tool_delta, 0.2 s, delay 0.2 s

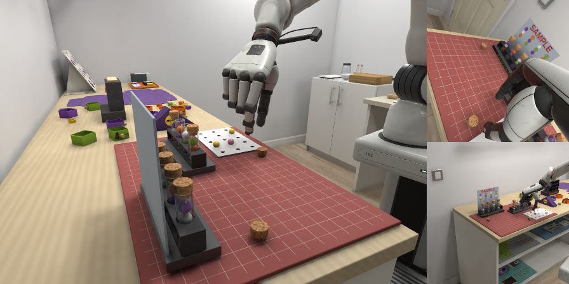R 97 177 609, -5 100 -1, -49 -3 -87, 33, tips 21 29 176, 22 104 178, 9 62 105, -14 57 93, -30 55 85. Camera 277, -1 35 94, 100 2 0

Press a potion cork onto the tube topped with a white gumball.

R515482536501503500499t500500500i500499500m500500500r500500499l500500500
